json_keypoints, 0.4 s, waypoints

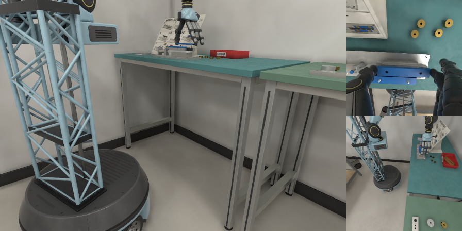R 609 -225 948, 0 0 -100, -32 -95 0, 134, tips 0 -81 176, 30 97 176, 0 77 179, -30 107 171. Base. Camera -510 -825 951, 80 49 -35, 53 -85 1
{"arm": {"points": [608.0, -224.8, 1067.6, 633.0, -152.1, 947.4, 584.2, -298.3, 947.7], "thumb": [0.0, -80.7, 176.3], "index": [30.3, 97.0, 175.8], "middle": [0.0, 76.8, 179.1], "ring": [-30.3, 106.8, 171.1]}, "base": [0.0, 0.0, 0.000]}

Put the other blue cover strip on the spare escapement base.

{"arm": {"points": [608.9, -225.7, 1061.4, 630.3, -159.1, 941.3, 587.4, -292.4, 941.5], "thumb": [0.0, -66.4, 179.5], "index": [30.3, 96.9, 175.8], "middle": [0.0, 55.5, 182.2], "ring": [-30.3, 108.1, 170.8]}, "base": [-0.1, 0.0, 0.000]}
